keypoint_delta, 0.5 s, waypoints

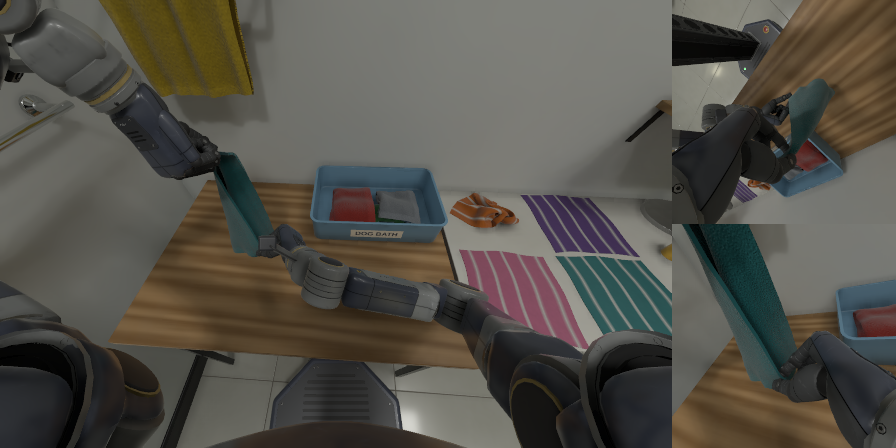R -176 461 282, -78 62 9, 11 0 99, 0, tips 15 38 126, 16 53 126, 7 45 63, -10 43 56, -22 42 51. L -208 227 327, 30 59 75, -8 -76 64, 0, tips 19 -38 123, 16 -54 124, 7 -45 63, -10 -43 56, -22 -41 51. Base. Head 0 52. Camera 615, 0 79 61, 100 0 0

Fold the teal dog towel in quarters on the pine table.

R500500493501500505504500514t500502499i500502500m500498507r500497508l501498507 L500500500t497492497i501508497m500500500r500500500l500500500 B500500500
